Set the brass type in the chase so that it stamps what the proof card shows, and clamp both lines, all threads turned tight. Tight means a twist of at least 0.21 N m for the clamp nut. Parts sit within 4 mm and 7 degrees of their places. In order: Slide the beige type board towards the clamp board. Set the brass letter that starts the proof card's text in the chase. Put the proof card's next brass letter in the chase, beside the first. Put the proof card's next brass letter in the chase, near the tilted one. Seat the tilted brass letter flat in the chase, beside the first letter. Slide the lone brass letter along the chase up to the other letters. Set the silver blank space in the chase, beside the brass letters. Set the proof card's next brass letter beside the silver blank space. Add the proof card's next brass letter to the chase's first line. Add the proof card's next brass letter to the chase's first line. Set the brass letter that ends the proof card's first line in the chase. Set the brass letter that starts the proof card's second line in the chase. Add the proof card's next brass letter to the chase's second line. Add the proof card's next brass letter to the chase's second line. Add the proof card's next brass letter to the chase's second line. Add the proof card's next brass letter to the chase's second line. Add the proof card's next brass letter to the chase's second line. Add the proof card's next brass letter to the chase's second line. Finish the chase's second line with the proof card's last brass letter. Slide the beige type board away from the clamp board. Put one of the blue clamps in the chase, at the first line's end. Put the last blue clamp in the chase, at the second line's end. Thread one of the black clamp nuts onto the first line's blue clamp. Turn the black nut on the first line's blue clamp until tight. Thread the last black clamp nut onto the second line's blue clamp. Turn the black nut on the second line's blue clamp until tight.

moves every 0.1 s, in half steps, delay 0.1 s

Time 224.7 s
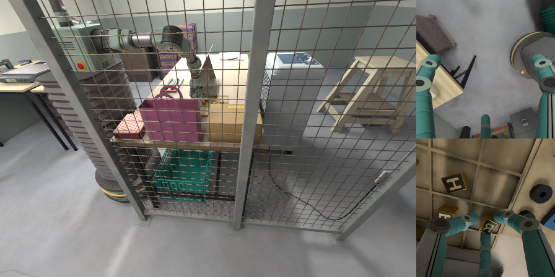C539 R473635535500600500407500536026t500481647i519511648m481510648e454533483 L231576646500600500598500483142t500582647i571459647m429459647e292534618

Rt500500497i491496494m508496494
Rt500505495i484492490m516492490
Rt500511494i480490488m520490488
Rt500508496i481492490m519493490
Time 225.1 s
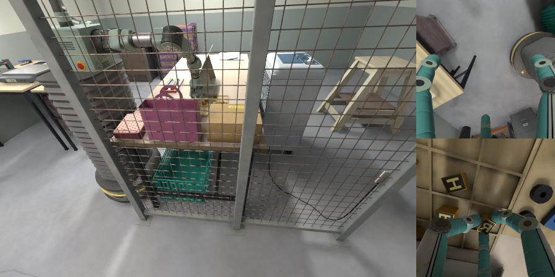C539 R473636535500600500407500536020t500485643i519507645m482506645e454533483 L231576646500600500598500483142t500582647i571459647m429459647e292534618

Ri481494490
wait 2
R499488499
R499476499
R497458497m519494490
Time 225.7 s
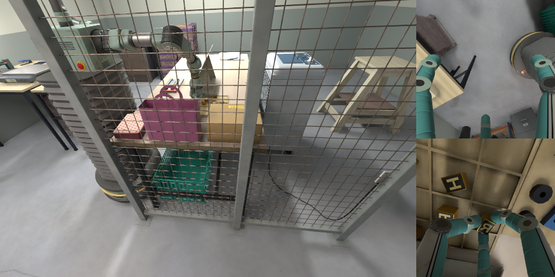C539 R473635535500600500407500536019t500485643i518506645m482506645e454533482 L231576646500600500598500483142t500582647i571459647m429459647e292534618

R493446499500496500500
R475446498500488500500
R448456499500474500500
R411474506500454500500
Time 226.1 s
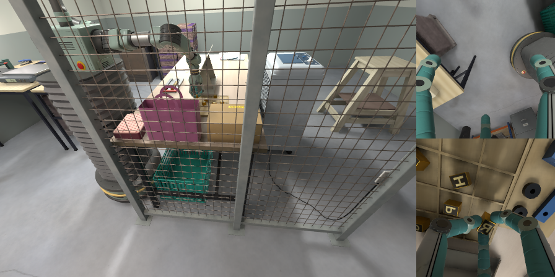C539 R471627535500600500406500533019t500485643i518506645m482506645e452529478 L231576646500600500598500483142t500582647i571459647m429459647e292534618

R380486517500436500500e499498499
R363494540500424500500
R360496562500418500500
R371496587500416503500i481495490
